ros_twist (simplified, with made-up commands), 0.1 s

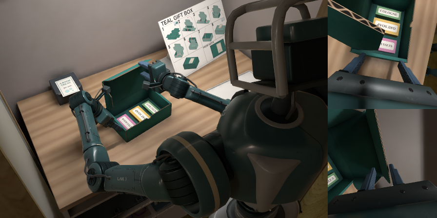R 604 11 252, 97 12 -21, 21 2 98, 37. L 570 180 84, 6 -50 -86, -99 -10 -1, 90. Base. Camera -211 452 1000, 57 -38 -73, -55 -84 0

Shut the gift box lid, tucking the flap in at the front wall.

right_twist: {linear: {x: 0.014, y: 0.005, z: 0.090}, angular: {x: -0.09, y: 0.68, z: 0.09}}
right_gripper: {position: 0.063}
left_twist: {linear: {x: 0.000, y: 0.000, z: 0.000}, angular: {x: 0.00, y: 0.00, z: 0.00}}
left_gripper: {position: 0.090}
cmd_vel: {linear: {x: 0.000, y: 0.000}, angular: {z: 0.00}}
